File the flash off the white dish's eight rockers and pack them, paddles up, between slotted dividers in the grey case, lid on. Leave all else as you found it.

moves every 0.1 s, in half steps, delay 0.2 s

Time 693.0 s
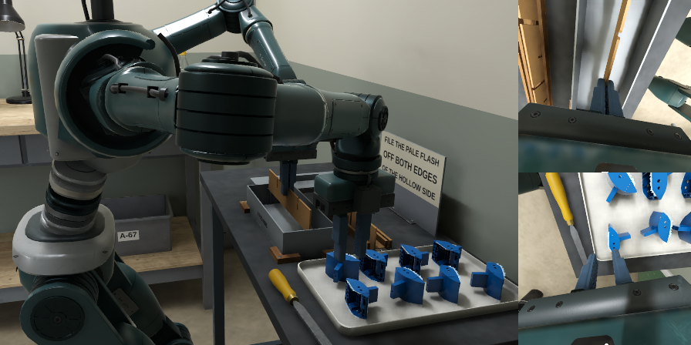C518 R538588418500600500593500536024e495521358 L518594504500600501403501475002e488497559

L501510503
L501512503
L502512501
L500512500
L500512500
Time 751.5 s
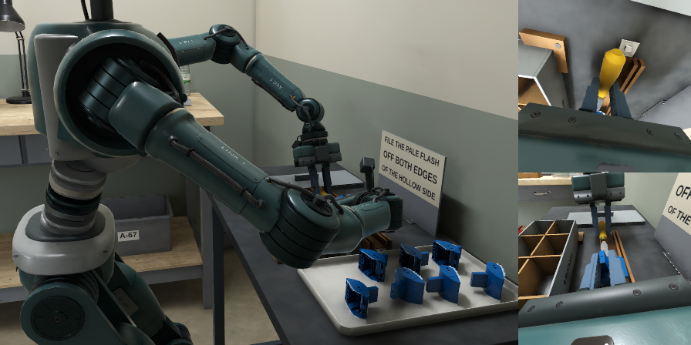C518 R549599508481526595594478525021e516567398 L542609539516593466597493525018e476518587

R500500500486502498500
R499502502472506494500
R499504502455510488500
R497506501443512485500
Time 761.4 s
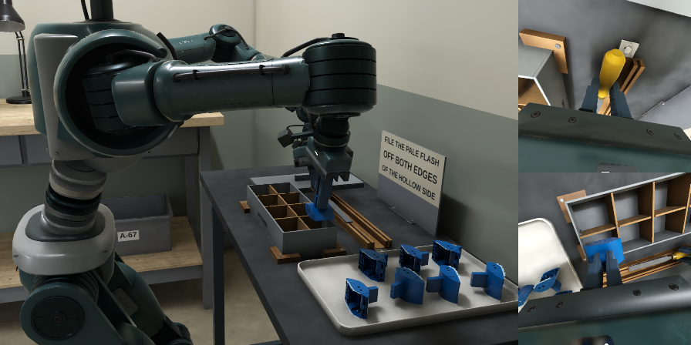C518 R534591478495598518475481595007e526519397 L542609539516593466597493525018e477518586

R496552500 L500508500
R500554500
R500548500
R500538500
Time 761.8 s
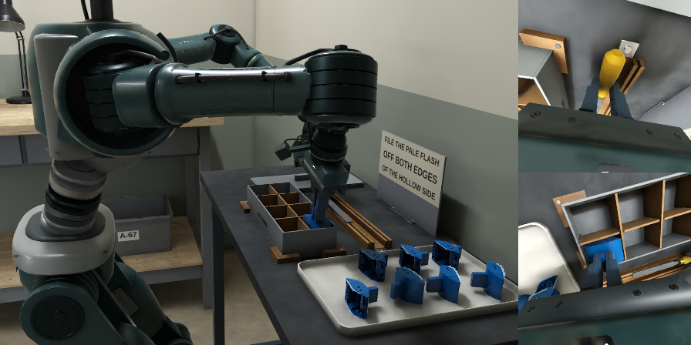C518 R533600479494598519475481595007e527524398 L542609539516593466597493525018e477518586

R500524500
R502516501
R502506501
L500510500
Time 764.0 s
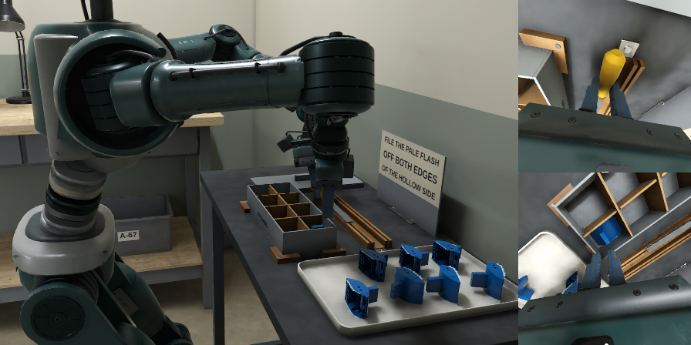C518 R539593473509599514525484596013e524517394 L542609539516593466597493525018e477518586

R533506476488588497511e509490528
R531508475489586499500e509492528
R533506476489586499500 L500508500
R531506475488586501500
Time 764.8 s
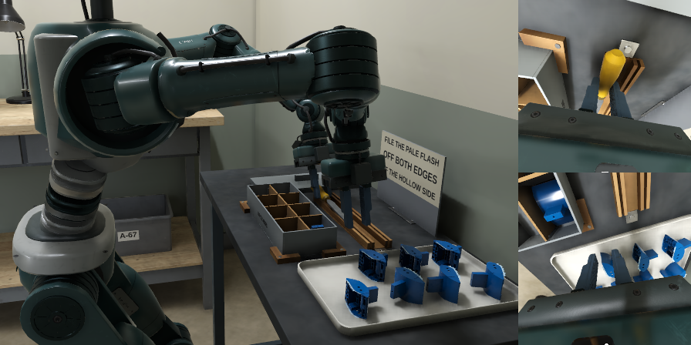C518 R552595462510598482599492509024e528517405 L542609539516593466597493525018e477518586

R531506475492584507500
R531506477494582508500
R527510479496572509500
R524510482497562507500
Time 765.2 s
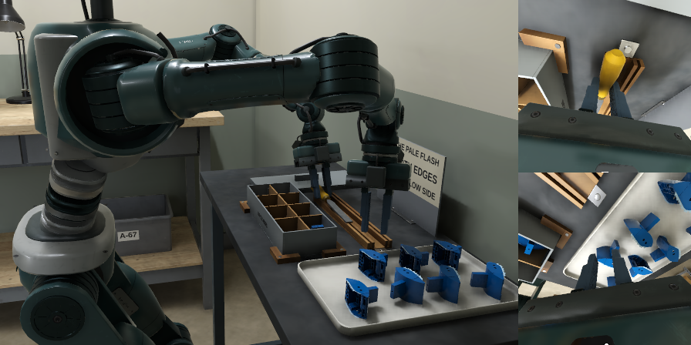C518 R558595457491597476586495450024e529520408 L542609539516593466597493525018e477518586

R518510489497544505500
R512510492498528504500
R506508496499514502500
hold
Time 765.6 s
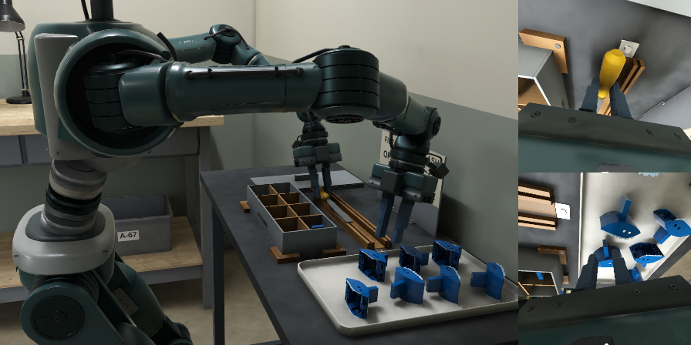C518 R563597454477596481560498420024e530523409 L542609539516593466597493525018e477518586

hold
hold
R496510498499498502495
R493522497 L500510500
R488538492498500504500
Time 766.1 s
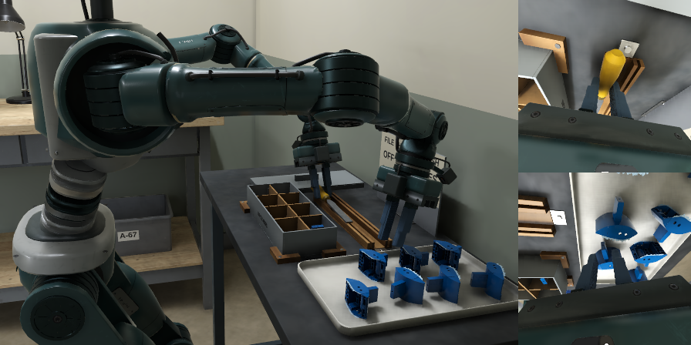C518 R563598454476595482556498417024e530524409 L542609539516593466597493525018e477518586

R487546490
R489542491499500502500 L500508500
R494530495
R496516498
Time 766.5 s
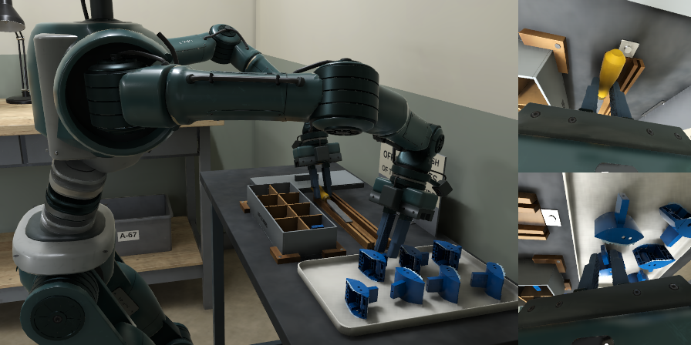C518 R560606452475595481557498418019e530528409 L542609539516593466597493525018e477518586

hold
hold
R502500501500500500481
hold
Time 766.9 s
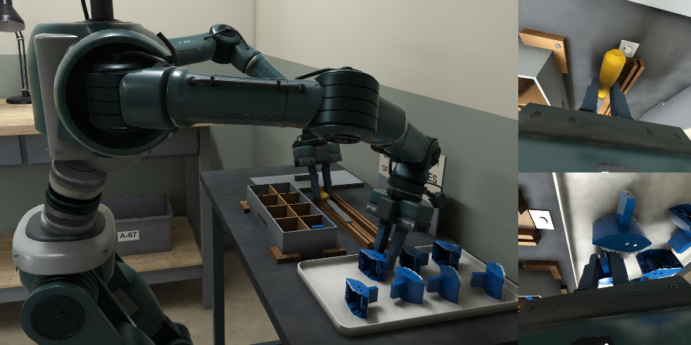C518 R560609451474595480557498418019e530529409 L542609539516593466597493525018e477518586

hold
hold
hold
hold
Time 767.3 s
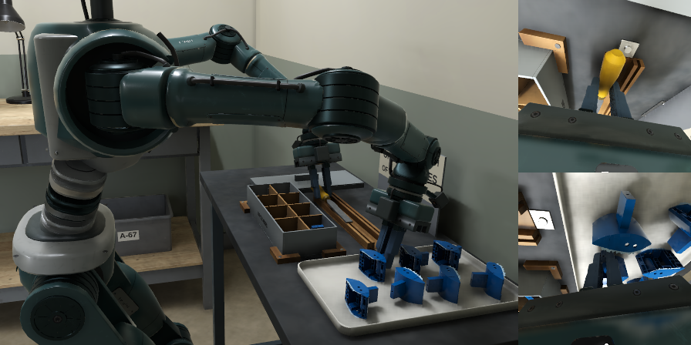C518 R560609451474595480557498418007e530529409 L542609539516593466597493525018e477518586

R500488500
R501476503500498500500
R499464511500490500500
R495460524500480500500 L500510500
R492462547501462498500
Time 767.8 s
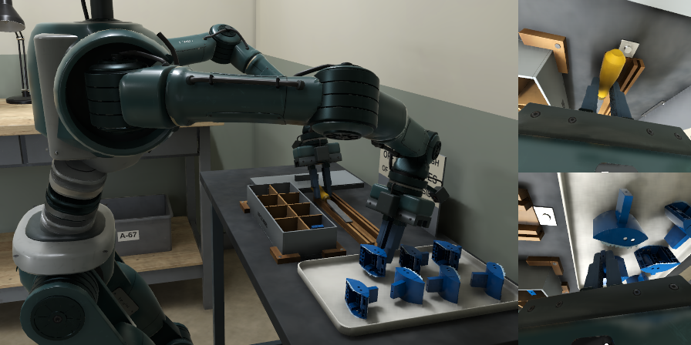C518 R559604452475595480559498419007e530526408 L542609539516593466597493525018e477518586

R490470566504448495500e505474542
R487482580514436489500
R487492586524430480500
R486496584539432474500
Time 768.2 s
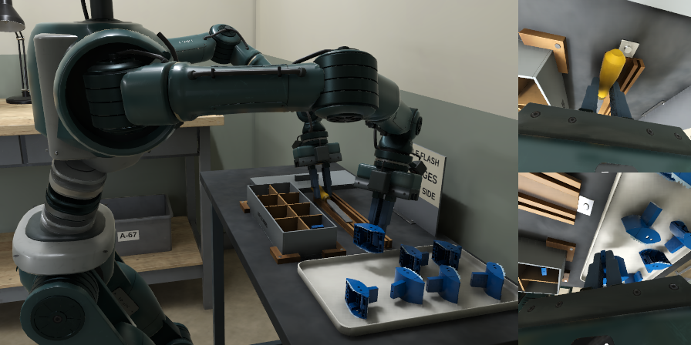C518 R557598465487596477583498444007e530522415 L542609539516593466597493525018e477518586

R486496577550438472500
R487494571562444476500
R487492567569448479500
R489490563573450485500
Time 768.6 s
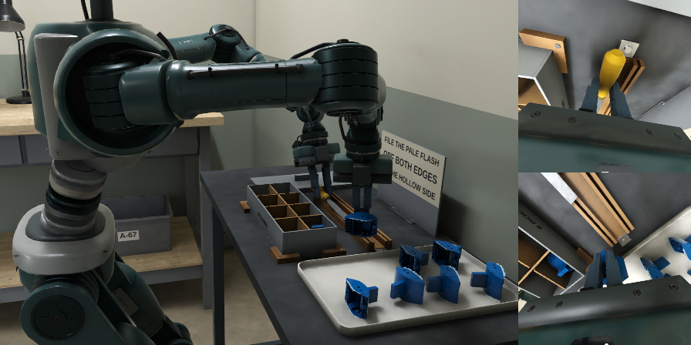C518 R554597481510599509599491487007e529522407 L542609539516593466597493525018e477518586

R488490560573450490500 L500508500
R491492553570456497500
R495494548567462502500
R498496547567468507500
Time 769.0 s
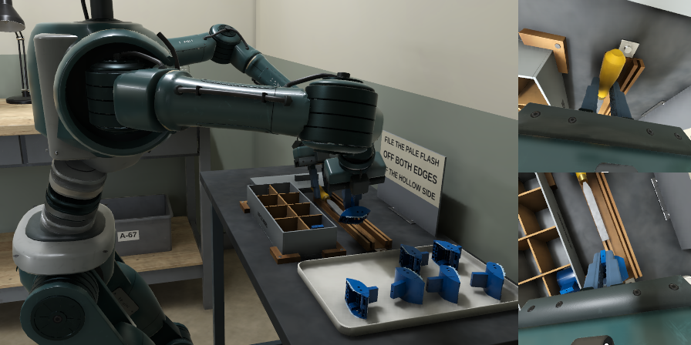C518 R551595494504581558597484516007e525533393 L542609539516593466597493525018e477518586

R498500552571474508500
R498504547566480510500
R498510537553490509500
R500514524537496506500
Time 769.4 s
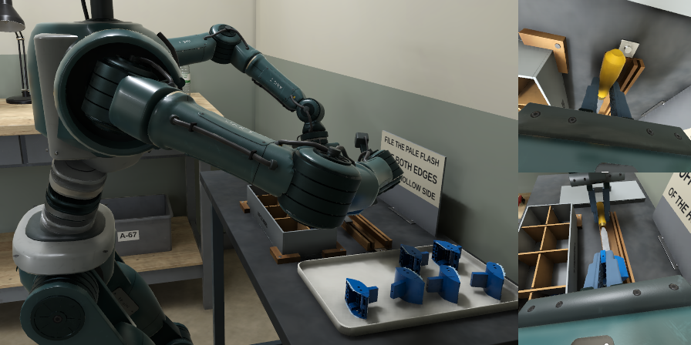C518 R549595505484544588594480527007e519557393 L542609539516593466597493525018e477518586

R500516513520500505500
R501512507510500502500
hold
R499502502
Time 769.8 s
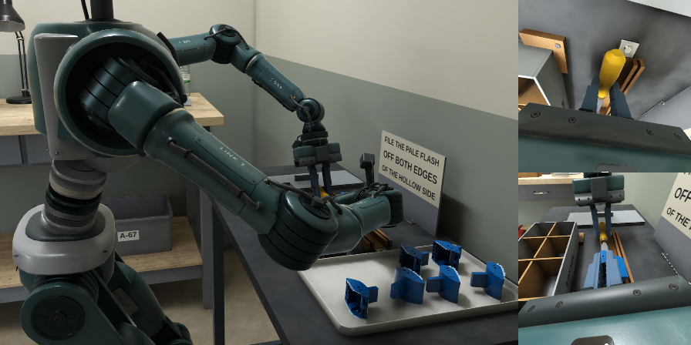C518 R549597508481526595594478525007e515568398 L542609539516593466597493525018e477518586

hold
hold
R500504500
R502508501498498499500
R501510503
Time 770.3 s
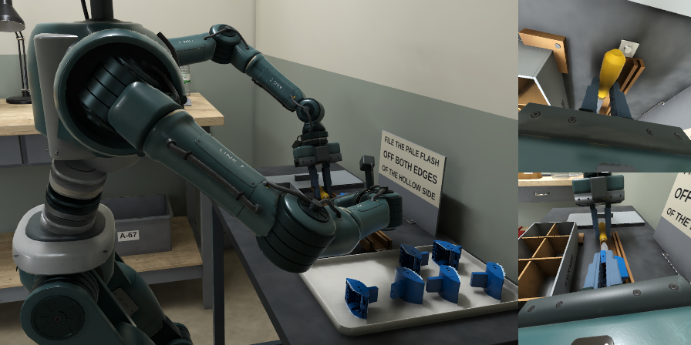C518 R549598508481526595594478525007e514569398 L542609539516593466597493525018e477518586

R501510503
R500512500
R501512498
R500500500
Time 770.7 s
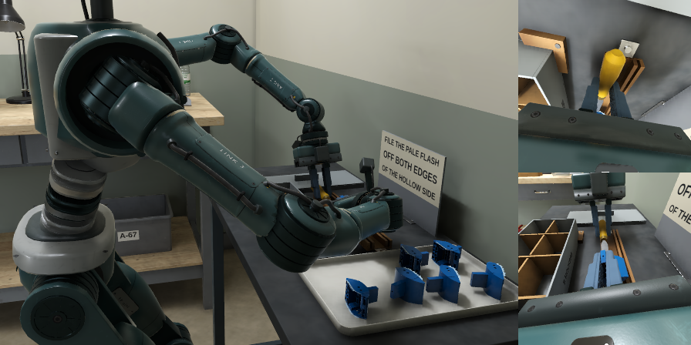C518 R549599509480526594594478526007e514569399 L542609539516593466597493525018e477518586

L500510500
hold
hold
hold
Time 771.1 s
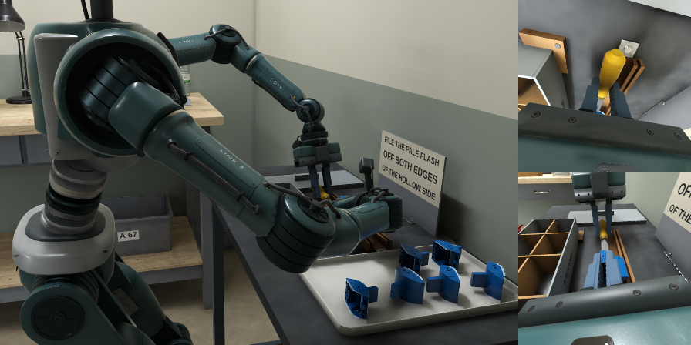C518 R549599509480527594594478526007e514569399 L542609539516593466597493525018e477518586

hold
R502502501500500500514
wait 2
R500500500
R501500498497502501500 L500508500
R503500499487504499500
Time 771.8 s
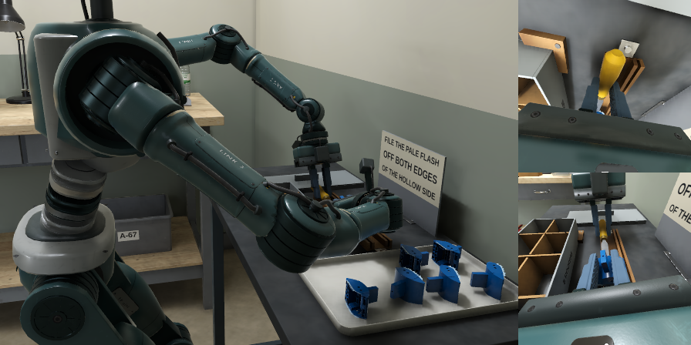C518 R549599509480527594594478526021e514569399 L542609539516593466597493525018e477518586

R503502499474506495500
R502502501455508488500
R501502498440512486500
R503502499435514483500 L500510500
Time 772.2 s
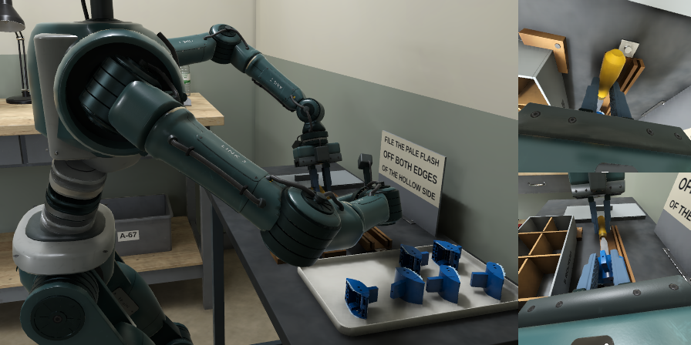C518 R549600508484540590594479526021e519560397 L542609539516593466597493525018e477518586

R502506496431516483500
R504506495424516483500
R509508491423518480500
R509506491428518480500
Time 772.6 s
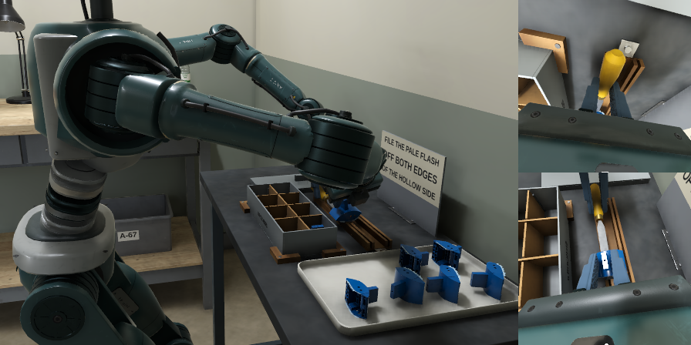C518 R550600508501578562594478526021e529531408 L542609539516593466597493525018e477518586

R508504493438516482500
R504502495455512488500
R503502497472506494479
R503502499487502499500
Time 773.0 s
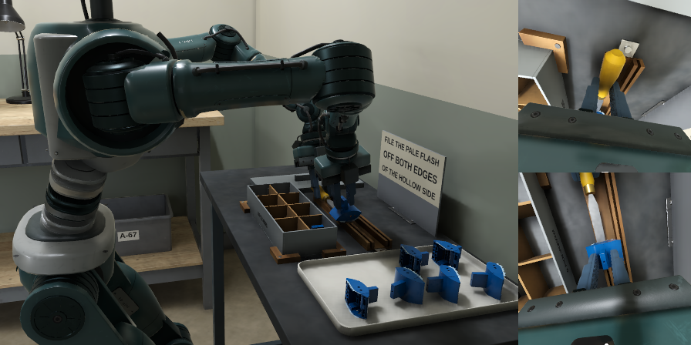C518 R552600506519597518594477525021e530519429 L542609539516593466597493525018e477518586

R500502500496500500500 L500508500
hold
R499502502
hold
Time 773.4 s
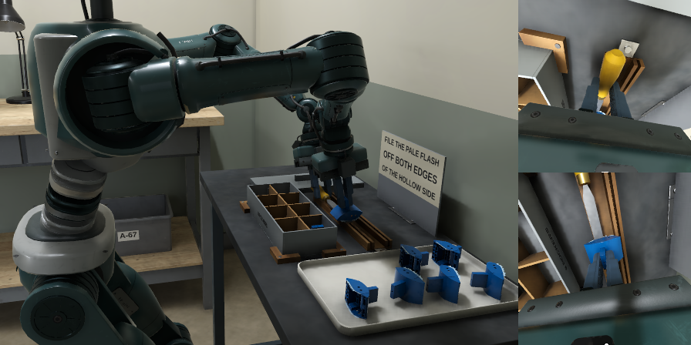C518 R552600506521597509594478525007e530518432 L542609539516593466597493525018e477518586

hold
hold
R500502509
R499504530503502499500
R499506555503502497500
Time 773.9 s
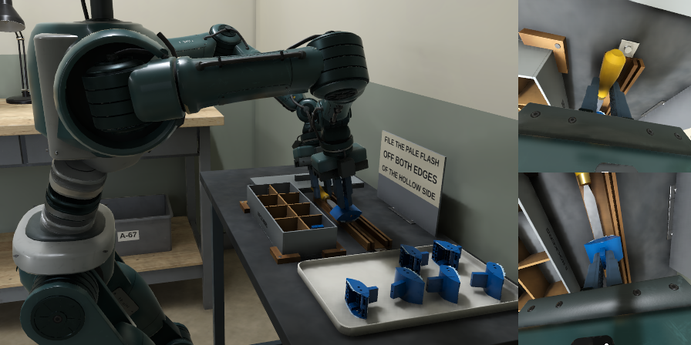C518 R552600506521597510594478525007e530518433 L542609539516593466597493525018e477518586

R500506566503502497500 L500510500
R502504554502500496500
R508506506502500496500
R517508464502500496500
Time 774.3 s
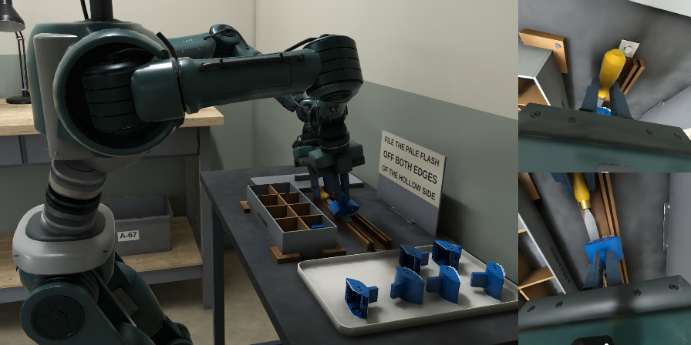C518 R552600516522597511594476524007e528520442 L542609539516593467597493525018e477518586

R522508438500502496500
R517508448
R505506494
R494504537498500504500
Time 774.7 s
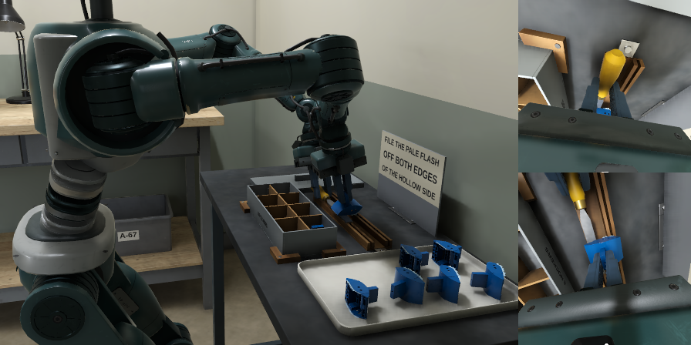C518 R554600510525596512593472523007e530519434 L542609539516593466597493525018e477518586

R485502561
R485504551500500504500
R491506505498500504500
R501508461
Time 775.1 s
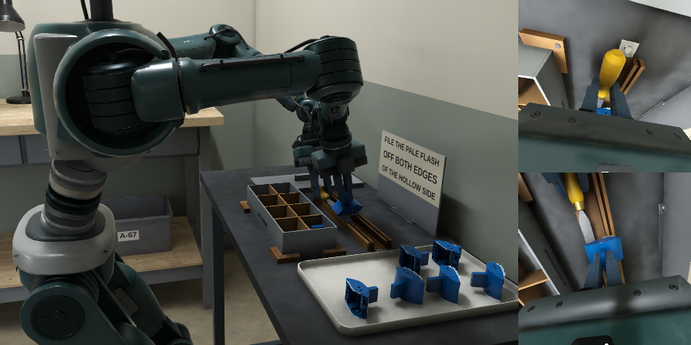C518 R553600516524596512594474523007e528521442 L542609539516593466597493525018e477518586

R507508433
R504508443498500504500
R492506490
R481504535
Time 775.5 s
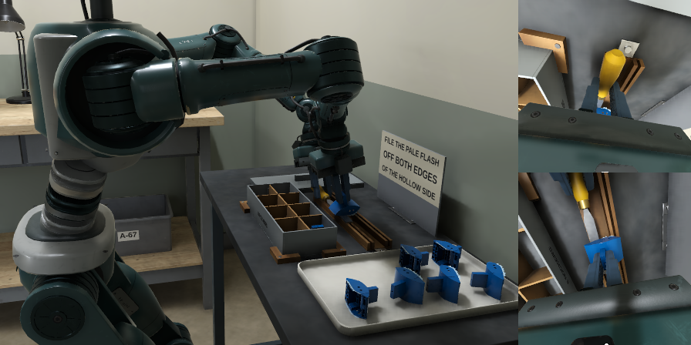C518 R552600509522597512594475524007e530520433 L542609539516593466597493525018e477518586

R472504560499500502500
R477504549498500504500
R491506505498500510500
R506506463497498516500
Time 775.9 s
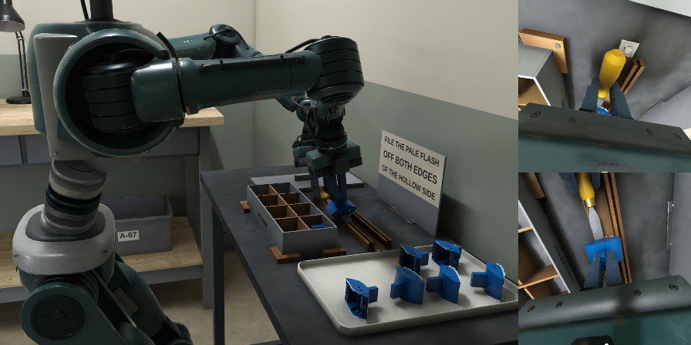C518 R549600515521597510594477524007e529521441 L542609539516593466597493525018e477518586

R516508437495498520500
R516510446494500523500
R506508492491500529500
R495506535489500534500
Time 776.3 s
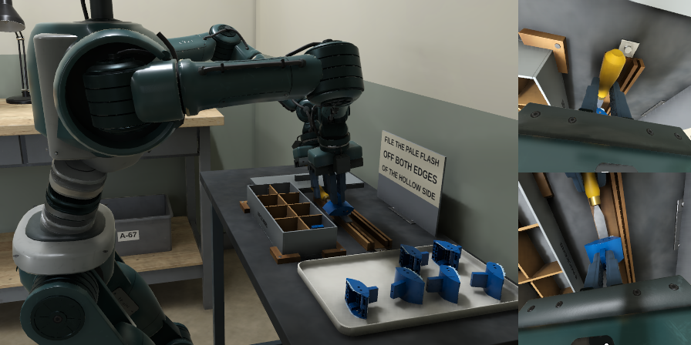C518 R549600509510599509596488525007e530522434 L542609539516593466597493525018e477518586

R486506564490498537500
R486508553492498536500
R494512508494498528500
R505512465496498522500
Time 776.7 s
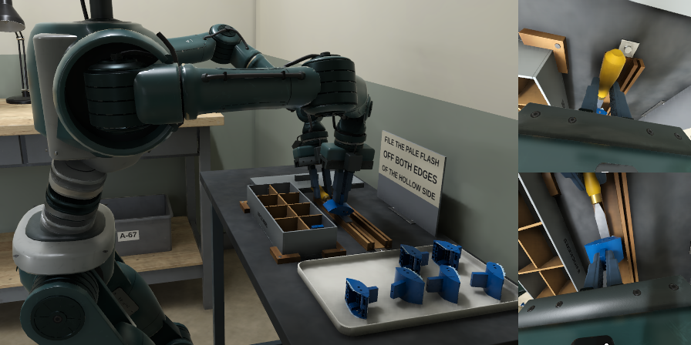C518 R549600513489599502596510525007e528528445 L542609539516593467597493525018e477518586

R513514438494498522500
R517512444493500519500
R504510491494500513500
R493508534496500509500
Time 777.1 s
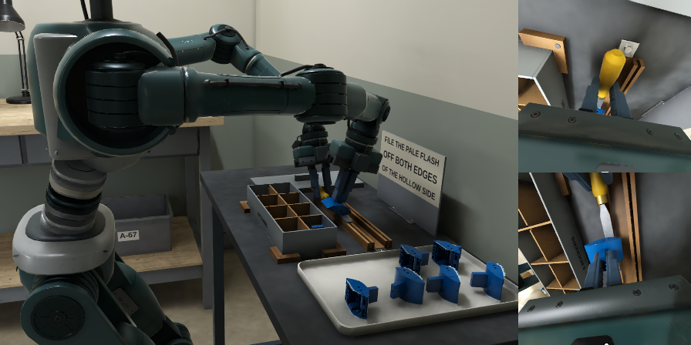C518 R549600509470595498592529526007e527533448 L542609539516593467597493525018e477518586

R484508563
R488508554500500504500
R499508511501500498500
R509508467503500495500
